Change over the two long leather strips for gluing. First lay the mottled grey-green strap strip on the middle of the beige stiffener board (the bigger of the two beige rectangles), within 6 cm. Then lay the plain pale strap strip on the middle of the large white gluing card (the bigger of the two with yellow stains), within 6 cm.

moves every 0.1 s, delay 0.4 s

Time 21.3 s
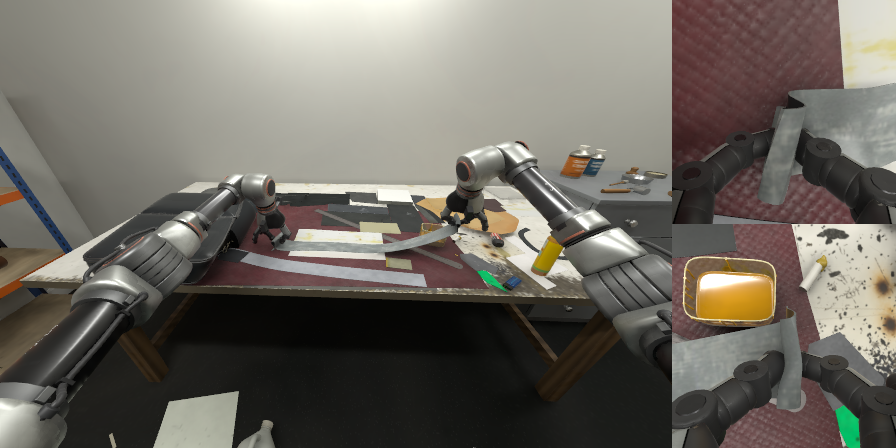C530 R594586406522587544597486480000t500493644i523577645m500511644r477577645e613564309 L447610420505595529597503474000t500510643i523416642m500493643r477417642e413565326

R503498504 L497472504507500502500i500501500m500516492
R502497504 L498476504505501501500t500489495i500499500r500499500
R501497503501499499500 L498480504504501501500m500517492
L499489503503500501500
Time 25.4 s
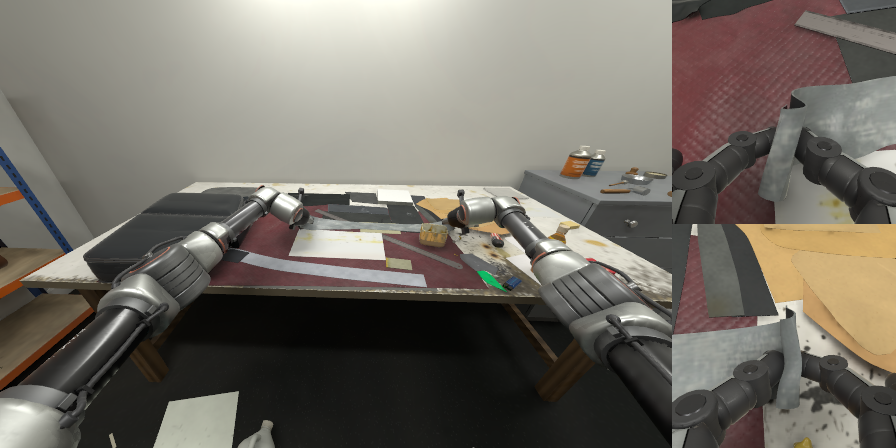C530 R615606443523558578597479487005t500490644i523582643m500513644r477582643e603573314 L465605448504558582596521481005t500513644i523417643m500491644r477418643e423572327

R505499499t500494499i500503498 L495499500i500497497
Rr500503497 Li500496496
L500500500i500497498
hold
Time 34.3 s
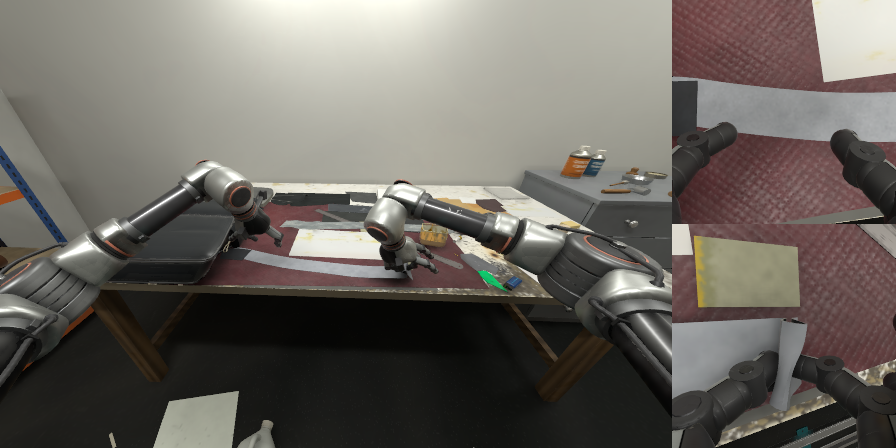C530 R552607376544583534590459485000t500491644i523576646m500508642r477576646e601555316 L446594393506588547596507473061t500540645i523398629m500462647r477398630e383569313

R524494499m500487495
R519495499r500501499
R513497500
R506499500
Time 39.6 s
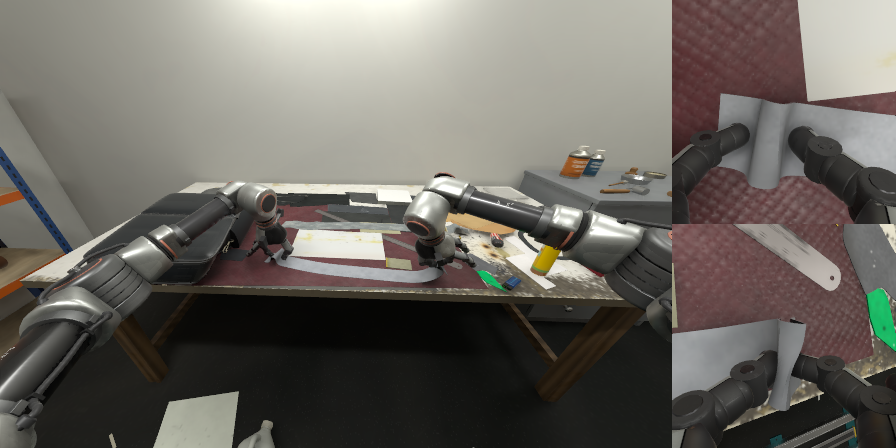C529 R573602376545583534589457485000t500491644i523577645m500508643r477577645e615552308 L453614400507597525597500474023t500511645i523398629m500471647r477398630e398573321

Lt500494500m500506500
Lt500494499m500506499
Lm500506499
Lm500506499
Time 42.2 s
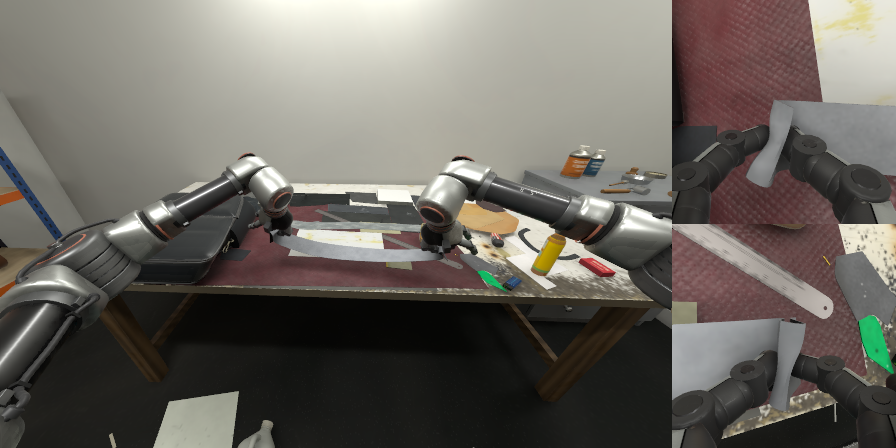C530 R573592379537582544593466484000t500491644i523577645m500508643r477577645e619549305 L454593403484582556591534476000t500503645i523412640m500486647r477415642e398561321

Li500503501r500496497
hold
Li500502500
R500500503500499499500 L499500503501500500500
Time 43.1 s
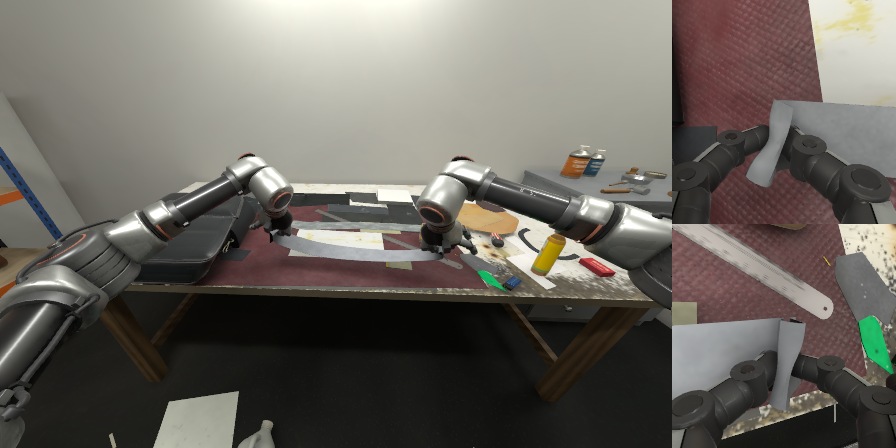C530 R573592380538581545593465485000t500491644i523577645m500508643r477577645e617549306 L453593404484581556591535476000t500503645i523423645m500486647r477416643e398561322

R478503535502498492500t500524486m500473485 L486503534505502506500
R476507528502499492500t500527484m500469481 L485507527505502507500
R478511521502499492500t500529481m500466477 L486511521506502507500
R482515514502498493500 L489515514505501505500
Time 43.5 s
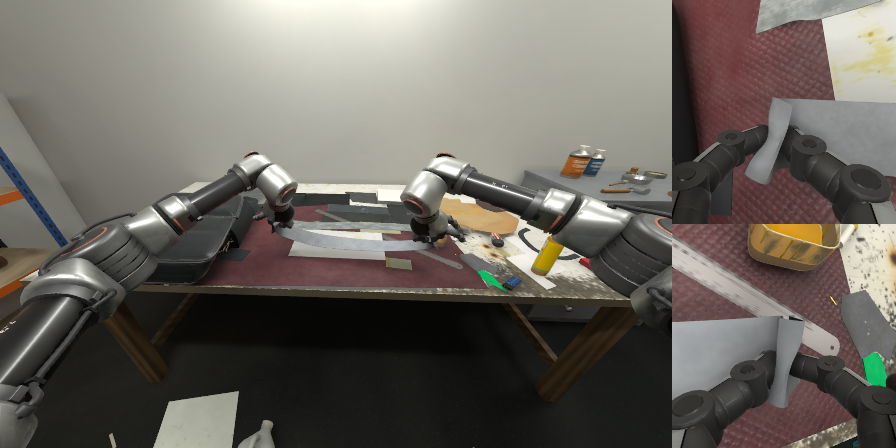C530 R569592396544577545589458485000t500491644i523577645m500509643r477577645e603548314 L451592419479577560587542476000t500503645i523423645m500486647r477417643e407559325

R488516508502499495500t500529481 L492518508503501504500
R494514504m500466478r500499500 L496516503
R497512501t500524486i500498500m500473485r500498501 L499512501
Rt500518491i500496501m500480491r500495502 L500506500501500500500
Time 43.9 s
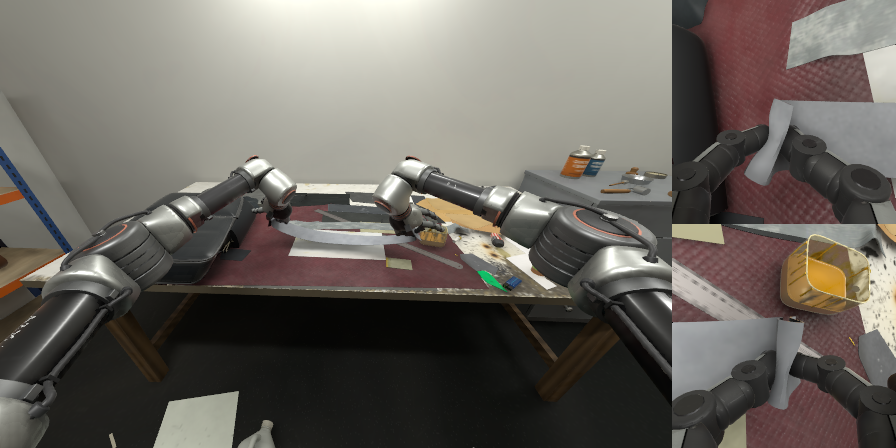C530 R561595406551572547585449486000t500492644i523577645m500509643r477578645e589549319 L446595430474572565583551477000t500503645i523423645m500486647r477417643e410560326

Rt500515492i500498501m500484493r500497501 L500502500t500472480i500499500m500544470r500492495
R501499500t500500498i500509496m500499499r500507497 L498499500t500491492i500492497m500526486r500493496
R502499500t500476501i500518491m500522504r500520490 L498499500t500523501i500485492m500492499r500488492
R504497499t500468501i500521488m500535504r500525485 L497497501t500536501i500482489m500471500r500486489
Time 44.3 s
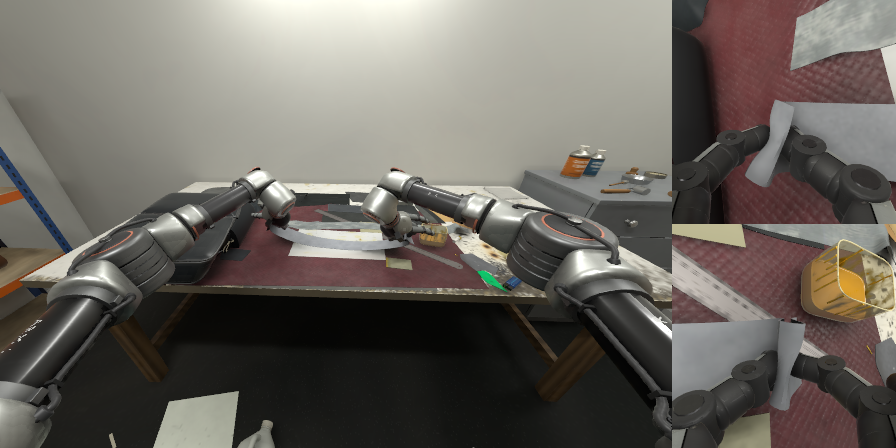C530 R558601409554569548583446486000t500492644i523577646m500509643r477577645e584552321 L444602432472569567581555478000t500503645i523423645m500486647r477417643e410563326

R506496498t500462500i500517489m500534503 L495496501t500544500i500485490m500465500
R507496498t500476499i500512491m500519500r500510492 L493495501t500532498i500488491m500474500r500494495
R506496498t500488499i500507494r500504497 L493496501t500516498m500490499r500496497
Rr500504496 Lt500505499m500498500
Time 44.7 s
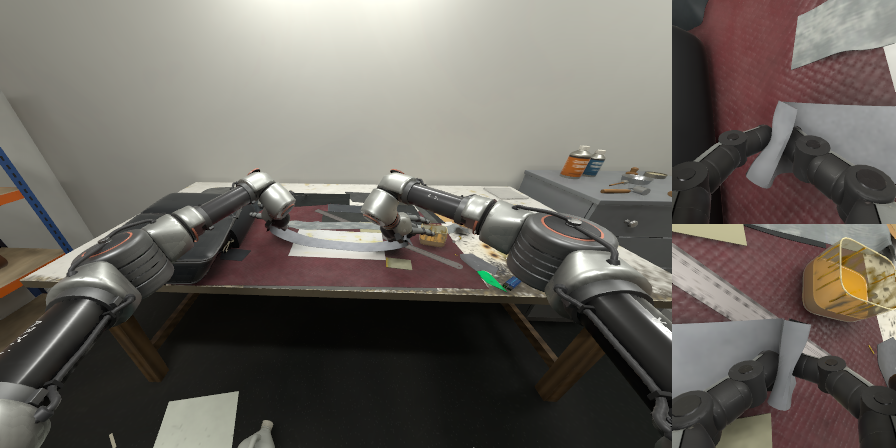C530 R558601409554569549583446486007t500488644i523583643m500512644r477583643e584552321 L443602432472569567581555478001t500506644i523415642m500487646r477410639e410563326

Rt500499500
Ri500502498r500502498 L500500500
R501500500i500503497 Lr500498498
R501496499500499501500t500496500m500504500 L500496499500499499500t500504500m500496500
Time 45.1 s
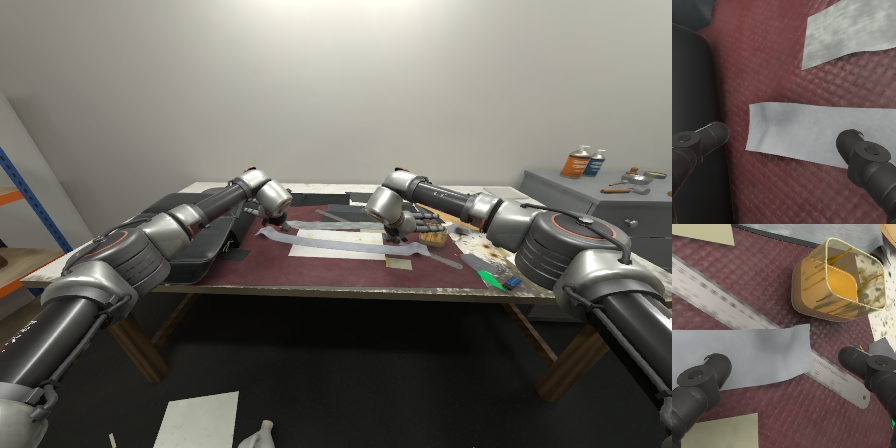C530 R561600408554569549583446486071t500455645i523601630m500544647r477600631e587551320 L440600432472569567581555478072t500546645i523399630m500455646r477398630e408562325

R500485497501499505500t500491500m500510500 L500485497499498495500t500509500m500491500
R500474494501498509500t500485500m500515500 L500474492498497490500t500514500m500486500
R501467489501497513500t500486500m500513500 L501466483498495487500t500513500m500487500
R502465483502497515500 L502465474498494485500e480492494
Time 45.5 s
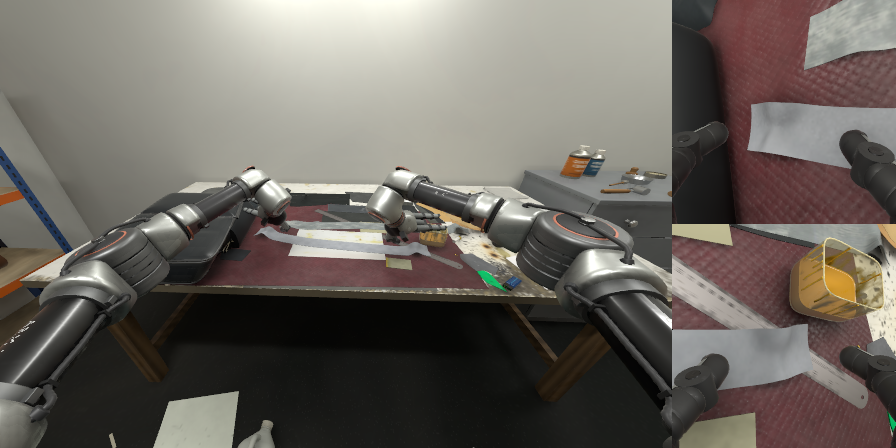C530 R561599408554569549583446486073t500454645i523600631m500544647r477603629e588551320 L440600432472569567581554478073t500546645i523398630m500455647r477399631e408562325

R501468478502497516500 L502468465497494484500e474497490
R500474474501497516500 L503474458497495484500
R500481471501497515500 L504480454497495486500
R501486470501497514500 L504485452497495487500
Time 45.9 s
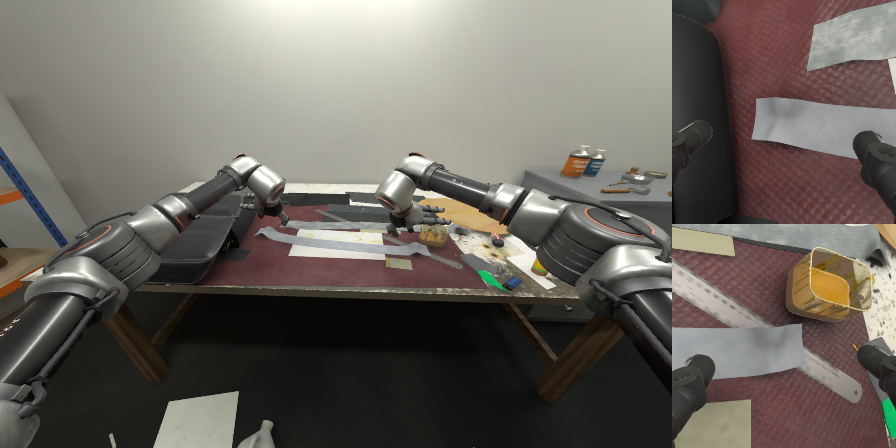C530 R561588404541575552590459488101t500441645i523600631m500559647r477603629e599546315 L441588427479574564590541482100t500559645i523398630m500441647r477399631e402558323

R501492471500497512500 L505491452497496488500
R500496473500498510500 L504495455497496490500
R499498477500498508500 L503498461497497492500
R500499480500499507500 L503499466498498493500
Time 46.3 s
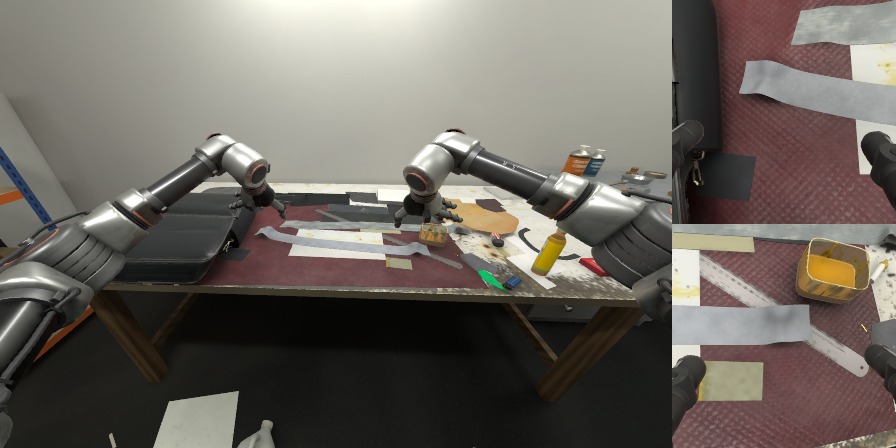C530 R560577392520580556598481492105t500438645i523600631m500561647r477603629e614545307 L442578408491579561598519489104t500561645i523398630m500439647r477399631e389558317

R500500483500499506500 L504500471498498495500
R500501487500499504500 L503501478498498496500
R500501494 L501501489
hold
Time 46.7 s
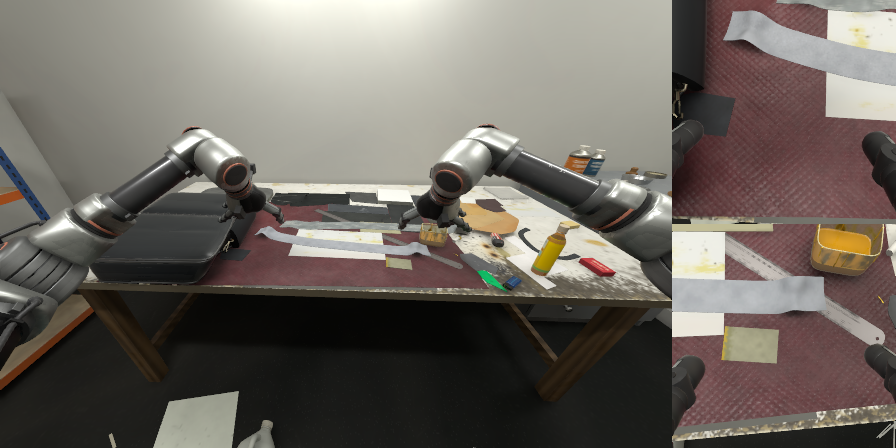C530 R560575381507582557600495495105t500437645i523600631m500561647r477603629e623547301 L444575390500581559600505494105t500562645i523398630m500439647r477399631e380560312

R499501500499500500500
L501500500
R500500500
hold
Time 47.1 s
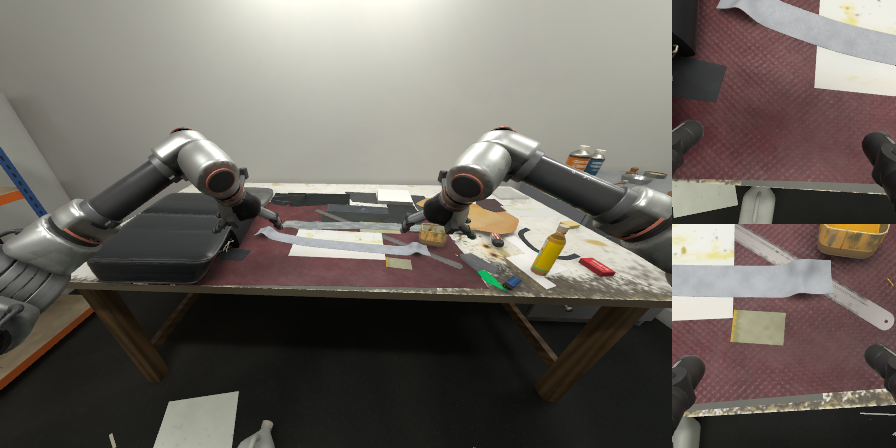C530 R560575377503582558600500495105t500437645i523600631m500561647r477603629e626548299 L445575382502582558600500496105t500562645i523398630m500439647r477399631e378560310

hold
hold
hold
hold
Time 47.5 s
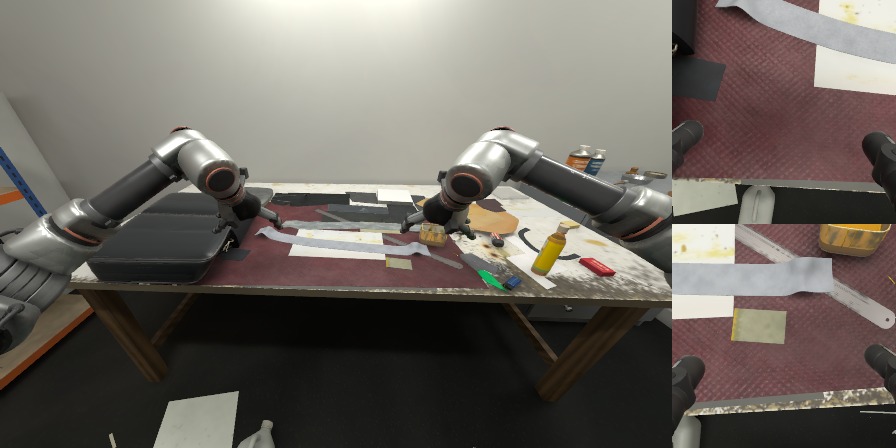C530 R560575377503582557600500495105t500437645i523600631m500561647r477603629e626548299 L445575382502582557600500496105t500562645i523398630m500439647r477399631e378560310

hold
hold
hold
hold
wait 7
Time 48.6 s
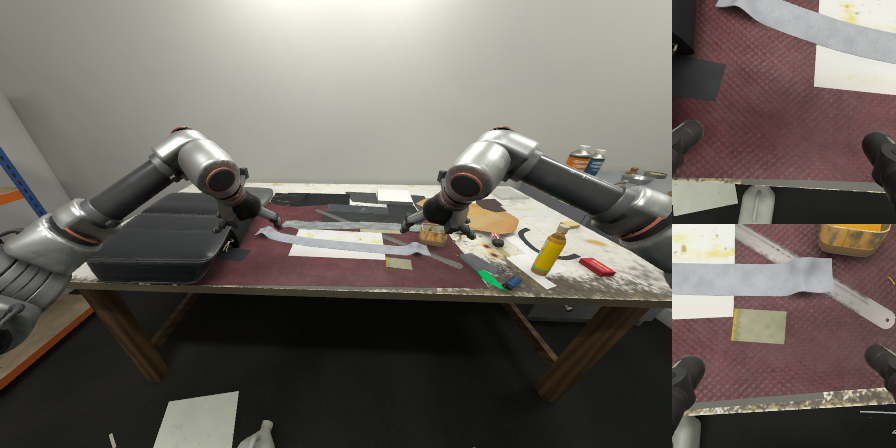C530 R560575377503582557600500495105t500437645i523600631m500561647r477603629e626548299 L445575382502582557600500496105t500562645i523398630m500439647r477399631e378560310

done
